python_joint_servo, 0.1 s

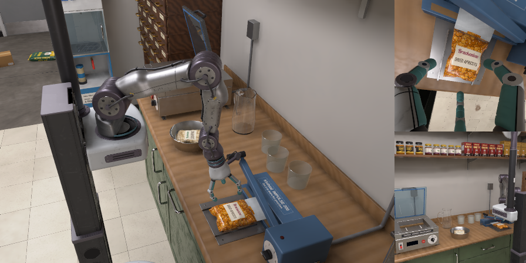R joints 24 64 122 -22 79, 383 -145 118, 25 -12 -96, -24 -97 5, 86, tips 0 -50 123, 43 25 123, -42 24 123. Torso joints 891. Camera 0 -934 939, 28 79 -55, 94 -33 0
arm.servo_j([0.425, 1.111, 2.124, -0.375, 1.381])
arm.gripper.move(0.086)
arm.move_thumb(0.000, -0.050, 0.123)
arm.move_index(0.043, 0.025, 0.123)
arm.move_middle(-0.042, 0.024, 0.123)
torso.move(0.891)

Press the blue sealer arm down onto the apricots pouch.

arm.servo_j([0.383, 1.026, 2.317, -0.599, 1.232])
arm.gripper.move(0.068)
arm.move_thumb(0.000, -0.046, 0.123)
arm.move_index(0.032, 0.019, 0.123)
arm.move_middle(-0.031, 0.018, 0.123)
